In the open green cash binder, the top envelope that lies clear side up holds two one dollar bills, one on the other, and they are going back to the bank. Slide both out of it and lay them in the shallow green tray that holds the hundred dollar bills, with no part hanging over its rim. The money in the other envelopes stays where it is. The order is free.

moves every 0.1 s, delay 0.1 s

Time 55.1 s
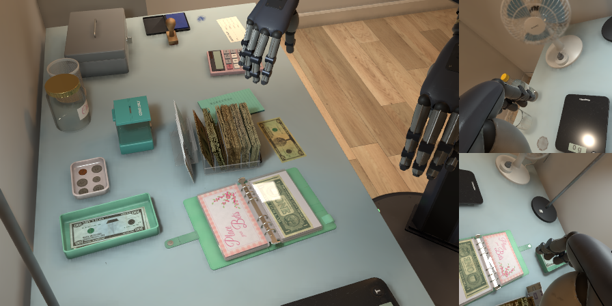C545 R520632445500600500449500414096t515488623i521606624m504606625r487607622l472604602e552531523 L563612371500600500551500586096t515512623i521394624m504394625r487393622l472396602e652561362

hold
Lt507496501i500497499m500499500
Lt537474501i501491496m500491499r500496499
Lt557443487i503475486m500478495r499487495l497496497
Lt549419467i505470479m500461483r497472485l494491493
Lt509413453i504473478m500465479r496470480l490484486
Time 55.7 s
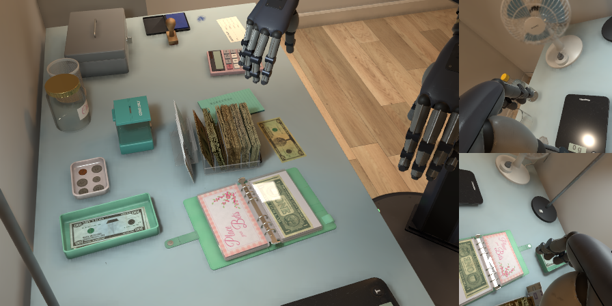C545 R520632445500600500449500414096t515488623i521606624m504606625r487607622l472604602e552531523 L563612371500600500551500586081t565474619i523378616m504377622r487384618l470394602e652561362

Lt485440464r496480484l491484485
Li501495495m501492492r498491492l495492492
Lt488491496i501498497m501500500l498498497
Lt494502506i502506505m500525518r500511509l499502501
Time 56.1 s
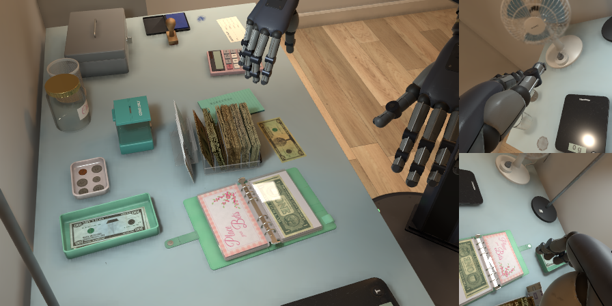C545 R520632445500600500449500414096t515488623i521606624m504606625r487607622l472604602e552531523 L563612371500600500551500586031t561400576i526361603m504347603r483357600l462381590e651561362

Lt491511513i502516512m500583518r503558522l502526513
Lt484517516i503518513m501606477r506598494l511566504
Lt479519514i502519510m501577440r507586451l516576471
Lt483509504i501511504r502543440l511548451
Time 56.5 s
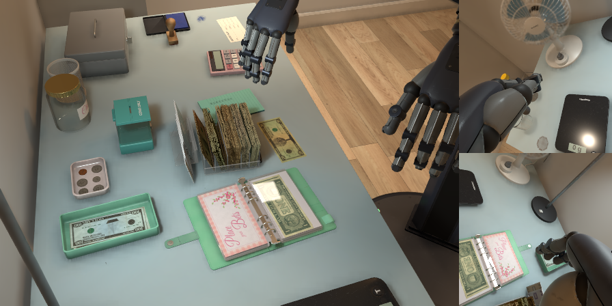C545 R520632445500600500449500414096t515488623i521606624m504606625r487607622l472604602e552531523 L563612371500600500551500586000t546412592i528382619m505450604r489441611l470433603e652561362

Lt490505501i500506501l507514464
Li500503500
Rt504500500i500503499m500503500r500503499l499502499 Lt500504501i500499499l501499497
Rt521512500i502509496m500517495r498517493l497506496 Lt500503500m500500499r500500498l501500498
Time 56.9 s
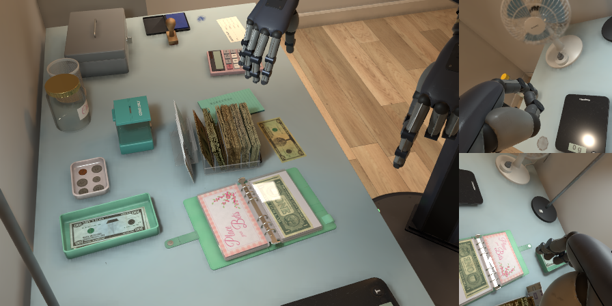C545 R520632445500600500449500414096t515488623i521606624m504606625r487607622l472604602e552531523 L563612371500600500551500586000t533419594i529392622m505460565r490463560l478464559e652561362

Rt520522502i502507497m500518495r497517493l495505497 Lt500502500
Rt515538501i503507496m501517493r497516492l495504497 Ll500500498
Rt507539497i502507496m501517491r498515490l496504496 Ll500499497
Rt505542490m500515492r498515489l498505496 Ll500500498
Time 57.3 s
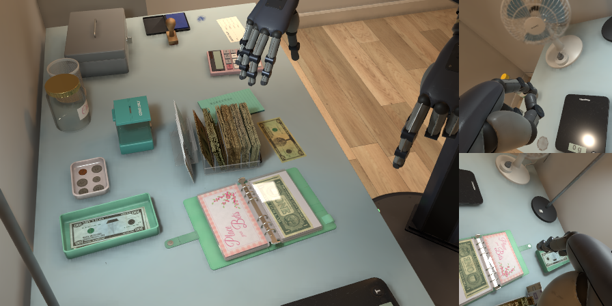C545 R520632445500600500449500414087t536518625i524611622m504627619r484627613l467609599e552531523 L563612371500600500551500586000t533422594i529390621m505460564r490463558l478463556e652561362

Rt503540483i501507496m500511494r498514488 Ll500499499
Rt501535479i500507496m500507496r499510490l499505496
Rt498530477i500507496m500506496l499505496
Rt497520479i500507496m500505497l498504496
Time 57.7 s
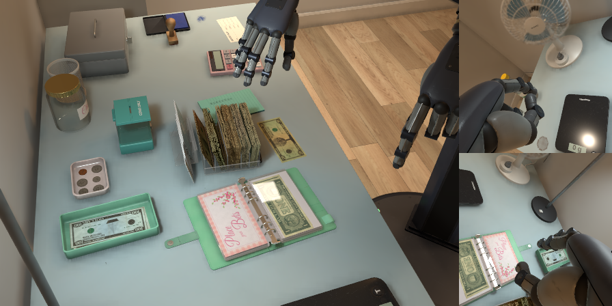C545 R520632445500600500449500414047t541567606i524615620m504642611r482644599l465614596e552531523 L563612371500600500551500586000t533422594i529390621m505460564r490463558l478462555e652561362

Rt499512483i501507496m500505497l498504496
Rt507506486i501507496m500504497l498504496
Rt509504490i501507496m500504497l499504495
Rt509504491i501506496l499504495
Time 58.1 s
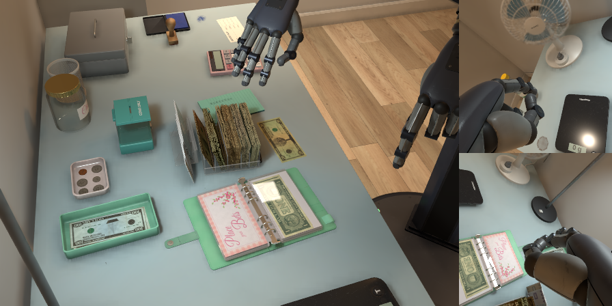C545 R520632445500600500449500414036t545584583i525622616m504649607r483645597l463618591e552531523 L563612371500600500551500586000t533422594i529390621m505460564r490463558l478462554e652561362

Rt507504491i501506495l498504495 L500500501
Rt505504492i500506495 L500503504502499501500
Rt503503493i500506495l499504495 L499507509506498502500e500502499
Rt502502494i500506495l499504495 L498511514510497503500e499501500
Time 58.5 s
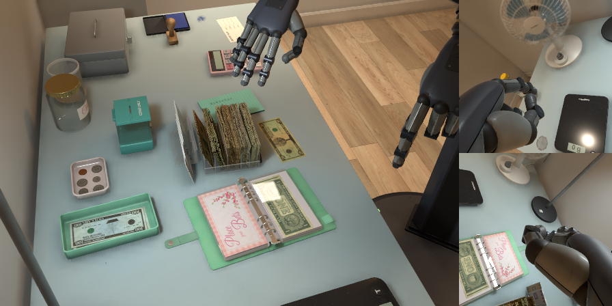C545 R520632445500600500449500414035t553589572i525627613m504651605r483645597l462620589e551531523 L563613372499600502550498586000t533422594i529390621m505460564r490463558l478462554e651561362

Ri501506495l499504495 L497515520513496503500e499502500
Rt501501498i501506495l499504495 L498518527517493504500e498506499
Ri501506495 L498520533521491504500e498508498
Ri501506495 L498521537525488504500e498508498
